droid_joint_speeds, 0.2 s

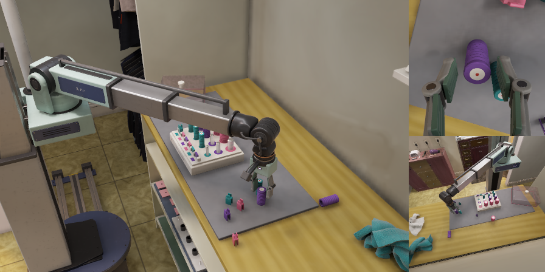R joints 51 90 203 203 0 -90 -81, 595 -674 928, 0 0 -100, -50 87 0, 45. Torso joints 668. Base. Camera 71 -1564 1854, 29 77 -57, 93 -37 -3

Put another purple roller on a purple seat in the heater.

[0.00, 0.00, 0.000, 0.000, 0.00, 0.00, 0.00, 0.53, 0.000, 0.000, 0.000, 0.00]
